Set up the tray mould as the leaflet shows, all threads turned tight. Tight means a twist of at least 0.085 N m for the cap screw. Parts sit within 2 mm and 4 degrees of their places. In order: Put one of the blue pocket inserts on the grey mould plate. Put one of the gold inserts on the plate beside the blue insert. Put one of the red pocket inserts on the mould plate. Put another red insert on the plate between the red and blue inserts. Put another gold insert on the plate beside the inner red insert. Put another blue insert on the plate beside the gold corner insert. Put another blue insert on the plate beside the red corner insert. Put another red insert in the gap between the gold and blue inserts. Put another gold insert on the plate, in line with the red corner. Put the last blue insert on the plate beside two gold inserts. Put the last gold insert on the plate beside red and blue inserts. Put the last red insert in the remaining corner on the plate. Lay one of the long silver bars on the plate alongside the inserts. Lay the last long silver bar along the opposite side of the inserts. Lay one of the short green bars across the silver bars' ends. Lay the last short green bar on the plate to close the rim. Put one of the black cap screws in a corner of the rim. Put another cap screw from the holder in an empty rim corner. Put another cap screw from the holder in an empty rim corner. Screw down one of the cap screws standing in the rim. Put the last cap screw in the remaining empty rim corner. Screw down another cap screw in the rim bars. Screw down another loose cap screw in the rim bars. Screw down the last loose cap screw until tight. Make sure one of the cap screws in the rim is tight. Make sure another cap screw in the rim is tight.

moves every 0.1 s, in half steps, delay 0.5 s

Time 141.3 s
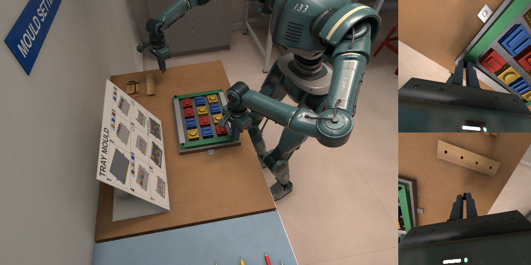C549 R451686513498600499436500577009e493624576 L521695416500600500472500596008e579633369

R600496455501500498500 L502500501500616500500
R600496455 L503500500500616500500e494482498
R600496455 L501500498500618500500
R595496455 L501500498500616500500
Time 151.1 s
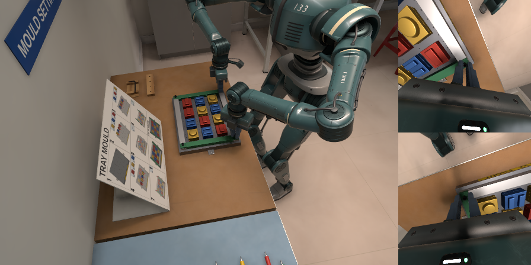C549 R511695486500600499531499405018e486621555 L521695416500600500569500428008e577624368

R500500500501434498500 L502500501500568500500
R500500500501478498500 L502500501500522500500
hold
hold
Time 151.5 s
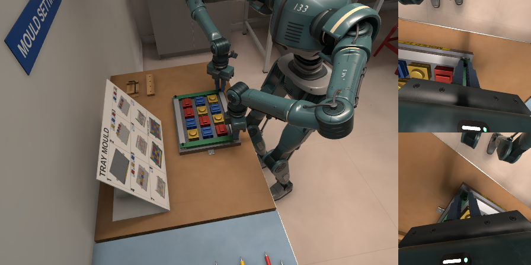C549 R512695486500600499597500474018e485616553 L521695417500600500478500403008e576622368

R500500500499550502482 L500500500501450498510
R500500500500598500500e502514507 L500500500501402498509
R502500501500614500500 L500500500498386499500
R500500500500614500500 L500500500498386499500
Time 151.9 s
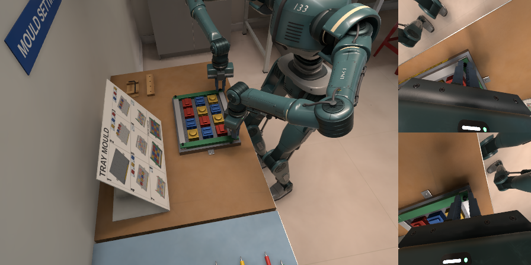C549 R512695486501600500600499504018e485615552 L521695417500600500449500414008e576621368

R499500502500616500500 L500500500500384500500e502508501
R499500502500618500500 L500500500500382500500
R499500502500618500500e504516508 L500500500500382500500
R499500502503614500500 L500500500500384500500
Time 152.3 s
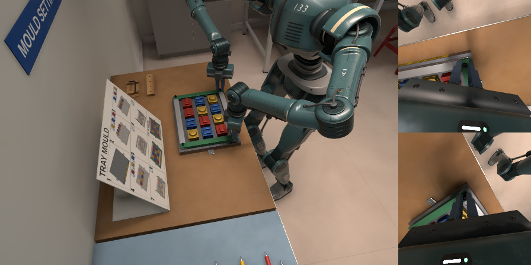C549 R512695486500600499586499448009e485618553 L521695417500600500505500400017e576623368

R499500502503614500500 L500500500500386500500
R499500502500618500500 L500500500501384498500
R499500502500616500500 L500500500501386498500
R499500502502616501500 L500500500498384499500e502508501
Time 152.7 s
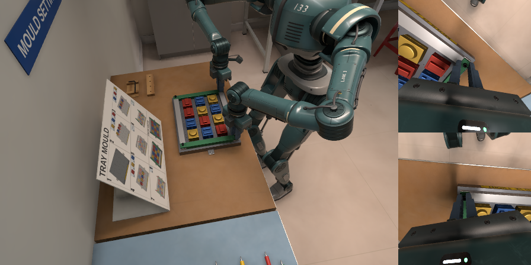C549 R512695486500600499524499403009e486622555 L521695417500600500574500433017e577625368

R499500502502614501500 L500500500498384499500
R499500502502616501500e505516504 L499500502500384500500
R500500503500616500500 L500500500500384500500
R500500503500616500500 L500500500500384500500
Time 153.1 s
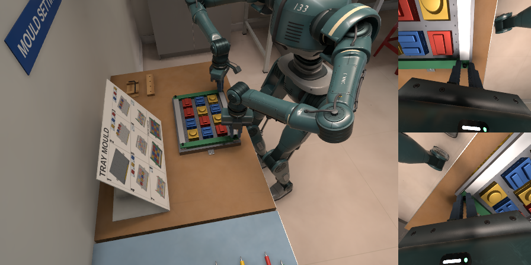C549 R512695486501600499440499420009e487627557 L521695417500600501599500515017e578629368

R500500503503616500500 L500500500500384500500
R500500503501616498500 L500500500498384499500
R500500503501616498500e508518503 L500500500500384497500e500510503
R500500503503616500500 L500500500500384500500
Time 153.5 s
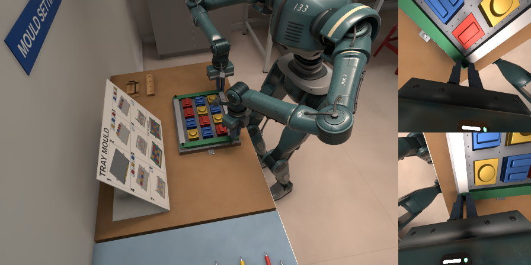C549 R511695486500600499400500495009e489631558 L521695417500600500552500586017e579631369

R502500501502614501500 L500500500500386500500
R502500501500616500500 L502500501500384500500
R502500501501616498500 L500500503501384498500
R502500501501614498500 L500500500500386497500
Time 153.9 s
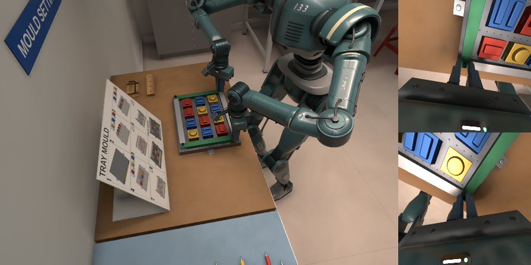C549 R511695486500600498442502581009e491636559 L521695417500600500456500590017e580634370

R502500501500614500500e510520500 L498500499498386499500e502512504
R500500500500608500500 L500500500500390500500
R500500500501568498500 L502500501500432500500
hold
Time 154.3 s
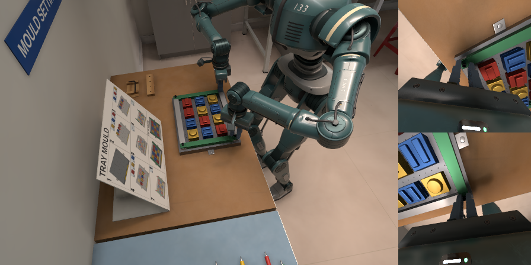C549 R511695486500600498527502596009e493642560 L521695417500600501403500522017e581638371

R500500500500504500500 L499500502500498500500
L499500502500500500500
hold
R500500500500490500510 L498500499500508500483
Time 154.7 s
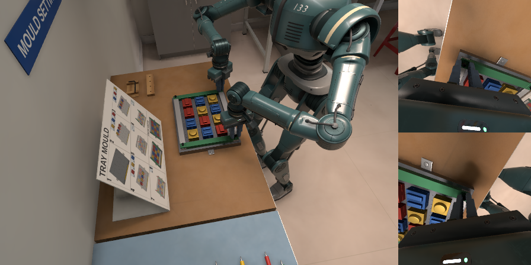C549 R511695486500600498582501557009e496646560 L521695417500600501411500454017e582641371

R500500500500450500509 L498500499500550500500
R500500500500408500500 L501500498500594500500
R500498500500390500500 L500500497499610502500
R500500500500386500500 L498500499499616502500
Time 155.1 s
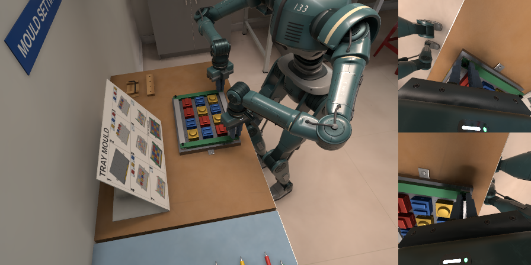C549 R511695486500600498585501553009e496647560 L521695417500600500413500451017e582641372

R500500500500386500500e486470499 L498500499502616501500
R500500500500384500500 L498500499502618501500
R500500500498384499500 L497500498500616503500
R500500500498384499500 L496500499500616503500e494478495
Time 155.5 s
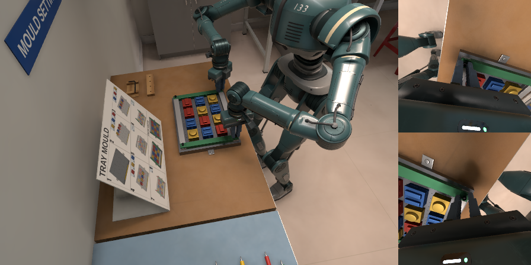C549 R511695486500600499541501591018e494643560 L522695417500600500400500507009e581639371

R498500499500384500500 L496500499500616503500
R500500500500384500500 L496500499500616503500
R500500500498386499500 L496500502500616503500
R499500502500386500500e491474495 L496500502500616503500
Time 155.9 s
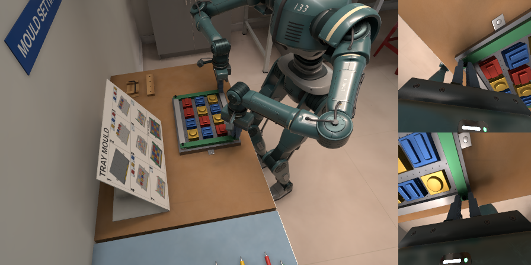C549 R512695486500600499455501589018e491637559 L522695417501600501443500582009e580635370

R497500500500384500500 L496500502502616501500
R500500500500386500500 L495500503502616501500
R500500500498384499500 L496500505503618502500
R500500500498384499500 L496500505503616502500
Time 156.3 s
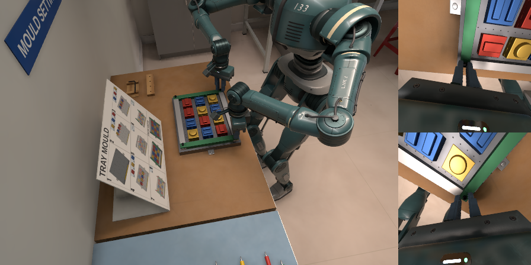C549 R512695486500600499402500522018e489633558 L522695416501600500527500596009e579631369

R499500502500384500500e493474489 L498500503502616501500
R500500500500386500500 L499500504502616501500
R500500500500384500500 L499500504502618501500e493484499
R500500500500384500500 L499500504502616501500
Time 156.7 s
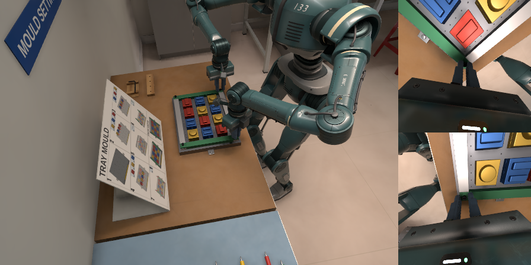C549 R512695486500600499415500448018e488627557 L522695416501600499587500550009e578629369

R500500500500384500500 L499500504502618501500
R500500500500384500500 L502500504502618501500
R500500500500384500500 L502500504500616500500
R500498500500384500500e496474489 L502500504500616500500
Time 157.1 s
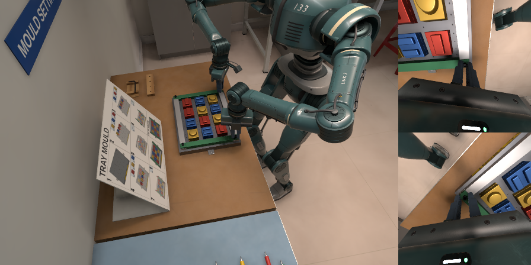C549 R512695486500600499487499401018e486622555 L521695416500600500594500465008e577626368

R500500500500386500500 L502500501501616498500
R500500500500392500500 L502500501501608498500
R499500502501434498500 L502500501500566500500e494486501
R500500500500478500500 L502500501500522500500
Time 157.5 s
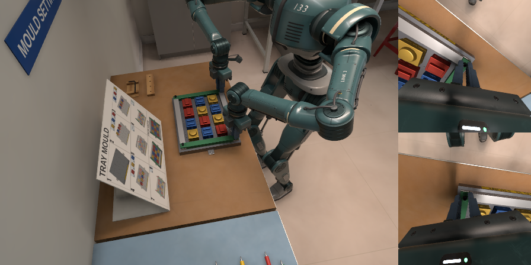C549 R512695486500600499569500427018e485619554 L521695416499600500531500405008e576623368

R500500500 L502500501500504500500
hold
R500500500500508500483 L502500501500492500510
R500500500500550500500 L502500501500450500509
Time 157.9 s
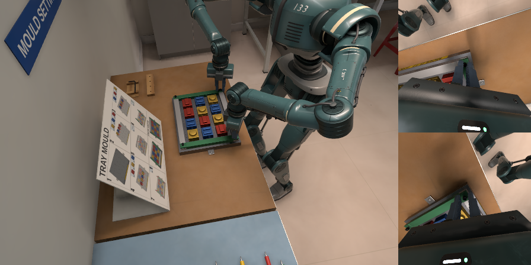C549 R512695486500600500600500502018e485614552 L521695417500600500451500413008e575621368

R500500500500592500500 L500498500500406500500
R500500500500612500500 L498500499501388498500
R500500500500616500500 L501500498501384498500
R499500502500618500500e503514510 L500500500498382499500
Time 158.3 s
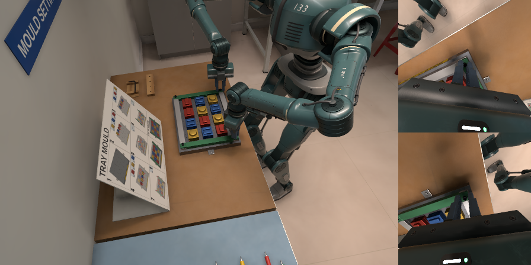C549 R512695486500600499600500503017e485615552 L521695417500600500450500414009e575621368

R499500502500618500500 L500500500498382499500
R499500502501616498500 L498500499500384500500
R499500502501616498500 L500500500500384500500
R499500502500614500500 L500500500500386500500e503506500
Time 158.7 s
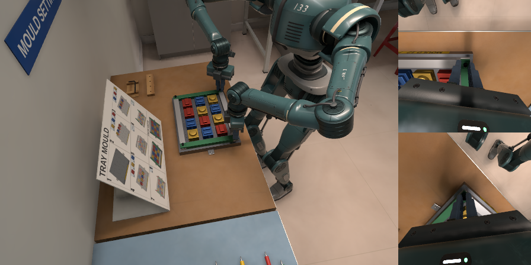C549 R512695486500600499572499431009e485619554 L521695417500600501527501404017e576623368

R499500502502614501500 L500500500500386500500
R499500502502614501500 L500500500501386498500
R499500502502616501500e503514505 L500500500501384498500
R499500502500616500500 L500500500498384499500
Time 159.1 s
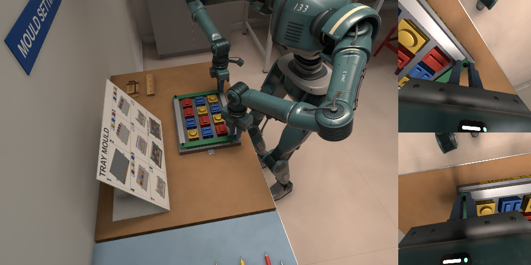C549 R512695486501600499502499400009e486623555 L521695417500600500587500451017e577626368

R499500502500616500500 L499500502498384499500
R500500503503616500500 L500500503500386500500
R500500503503616500500 L500500500500384500500
R500500503500616500500 L500500500500384500500e504508501
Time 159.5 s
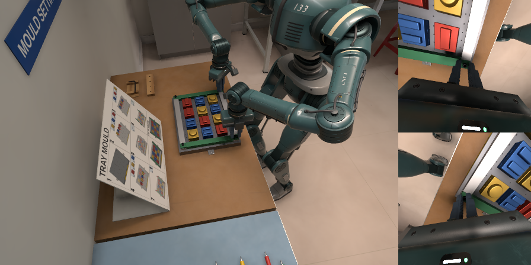C549 R512695486500600499424499435009e488628557 L521695417500600501593500536017e578629368

R500500503500616500500 L500500500498384499500
R500500503501616498500 L500500500498384499500
R500500503501616498500e508518503 L500500500500384500500
R500500503503614500500 L500500500500386500500
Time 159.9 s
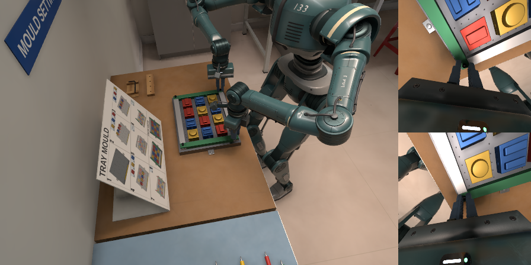C549 R511695486500600499402500517009e489633558 L521695417500600501532499595017e579632369

R502500501503614500500 L500500500501384498500
R502500501500616500500 L502500501501384498500
R502500501500614500500 L502500501498386499500e502512504
R502500501501614498500 L499500502498386499500
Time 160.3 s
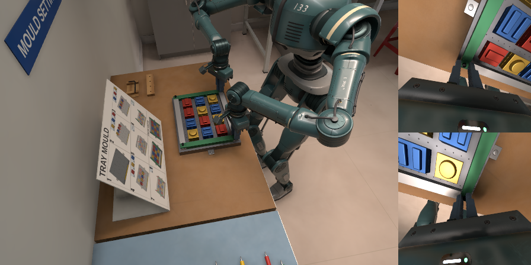C549 R511695486500600498452502588009e491638559 L521695417500600500446500584017e580635370

R500500500501608498500 L500500500500392500500
R500500500500566500500 L500500500500434500500
R500500500500522500500 L500500500500478500500
hold
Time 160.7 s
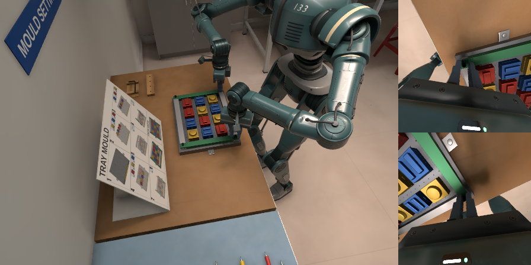C549 R511695486500600498537502593009e494643560 L521695417500600501401500512017e581639371

R500500500500500500500
hold
R500500500500492500510 L500500500500508500482
R500500500500450500509e490482497 L500500500500548500500
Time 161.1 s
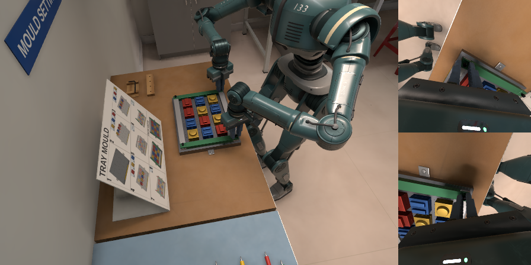C549 R511695486500600498585501553009e496647560 L521695417500600500413500451017e582641372

R500500500500408500500 L500500500500592500500
R500500500500390500500 L500500500500612500500
R500500500500386500500 L498500499500614500500
R500500500500382500500 L498500499502616501500e495478493
R500500500500384500500 L498500499500616503500
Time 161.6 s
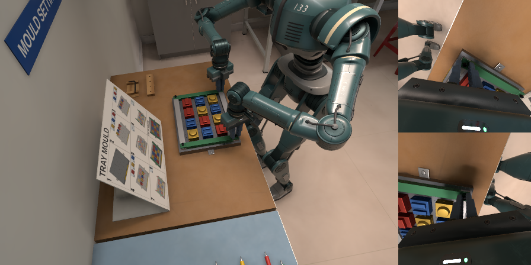C549 R511695486500600498580501560015e495646560 L521695417500600500409500458013e582640371

R500500500500384500500 L497500500500616503500
R500500500498384499500e488470496 L497500500500616503500
R500500500498386499500 L497500500500616503500
R499500502500386500500 L497500500502614501500
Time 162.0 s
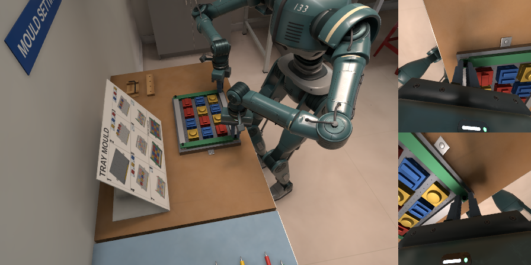C549 R511695486500600499509501600018e492640559 L522695417501600500408500540009e580637370

R500500500500384500500 L497500500502616501500
R500500500500384500500 L496500502500616503500
R500500500500384500500 L496500502500618503500e494482498
R500500500498386499500 L498500503502614501500
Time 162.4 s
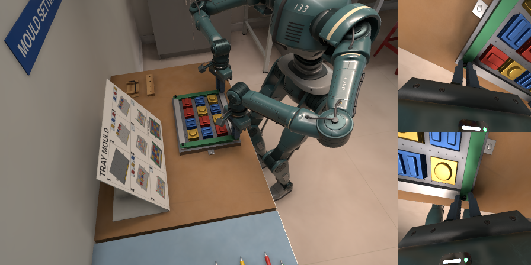C549 R511695486500600499428501570018e490634558 L522695417500600500473500596009e580633369

R498500499498384499500 L498500503502616501500
R497500500500384500500e492472491 L498500503502616501500
R500500500500384500500 L498500503502616501500
R500498500500384500500 L499500504502616501500
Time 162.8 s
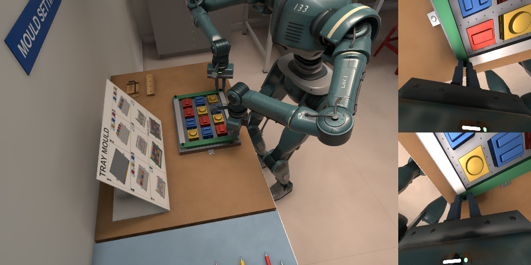C549 R512695486500600499401500488018e488630557 L522695416500600500557500582009e579630369

R502500501500386500500 L499500504502614501500
R500500500500386500500 L499500504502616501500
R500500500500386500500 L499500504502616501500e493482499
R500500500500384500500 L500500503502616501500
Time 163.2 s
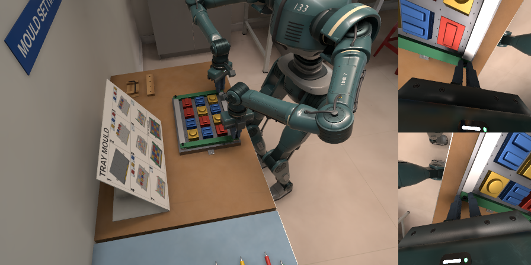C549 R511695486500600499447499415018e487624556 L522695416500600500600500507009e577627368

R500500500500384500500 L500500503502616501500
R500500500500384500500e495474493 L500500503500616500500
R500500500500386500500 L500500503500614500500
R500500500500392500500 L502500501500608500500
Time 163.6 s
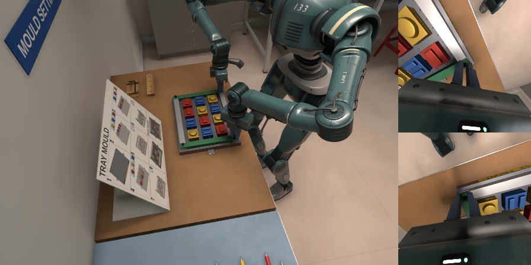C549 R512695486500600499531499405018e486620554 L521695416500600500569500427009e576624368

R499500502501434498500 L502500501500568500500
R500498500500476500500
hold
hold
